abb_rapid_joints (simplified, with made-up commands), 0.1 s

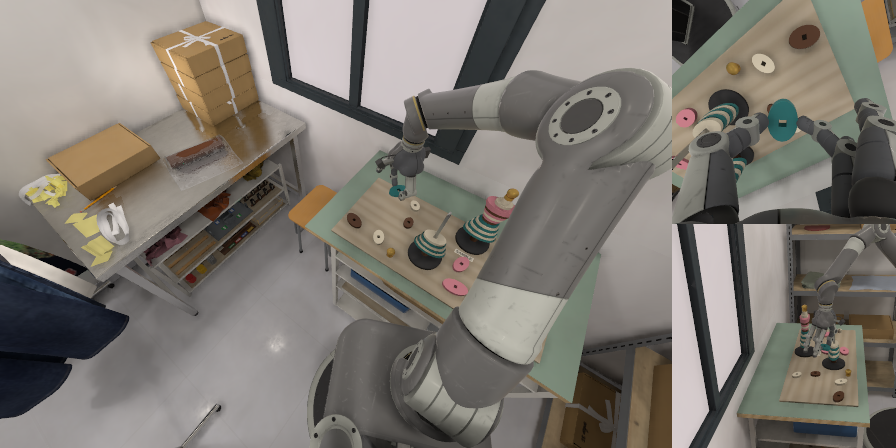R joints 23 37 42 98 -47 65 -15, 621 77 224, 2 0 -100, 89 46 2, 38, tips 0 -33 176, 30 100 175, 0 28 177, -30 96 175. Torso joints 851. Base. Camera 10 171 868, 55 11 -83, 19 -98 0
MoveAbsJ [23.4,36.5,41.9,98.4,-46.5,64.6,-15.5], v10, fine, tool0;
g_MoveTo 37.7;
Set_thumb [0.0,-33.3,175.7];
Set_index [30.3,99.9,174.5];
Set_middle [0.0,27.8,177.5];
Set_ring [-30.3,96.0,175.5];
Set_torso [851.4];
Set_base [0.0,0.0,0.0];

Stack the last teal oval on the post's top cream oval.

MoveAbsJ [29.2,29.2,43.3,101.0,-42.0,69.3,-18.9], v400, fine, tool0;
g_MoveTo 22.9;
Set_thumb [0.0,-25.3,173.9];
Set_index [30.3,99.4,174.8];
Set_middle [0.0,17.1,174.5];
Set_ring [-30.3,95.8,175.5];
